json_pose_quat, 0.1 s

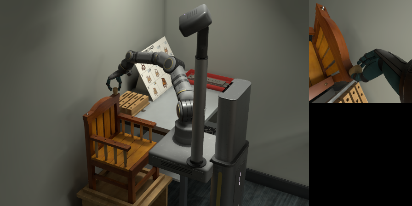R 612 -200 528, -1 -1 -100, 91 42 -1, 30, tips 13 17 105, 18 60 105, 3 60 106. Base. Camera -810 1866 1782, 43 -77 -47, -87 -49 0
{"arm": {"position": [0.612, -0.200, 0.528], "rotation": [0.001, 0.537, 0.844, -0.007], "gripper": 0.030, "thumb": [0.013, 0.017, 0.105], "index": [0.018, 0.060, 0.105], "middle": [0.003, 0.060, 0.106]}, "base": [0.000, 0.000, 0.000]}

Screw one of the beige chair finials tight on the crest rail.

{"arm": {"position": [0.611, -0.202, 0.527], "rotation": [0.000, 0.405, 0.914, -0.001], "thumb": [0.013, 0.018, 0.105], "index": [0.018, 0.061, 0.105]}}
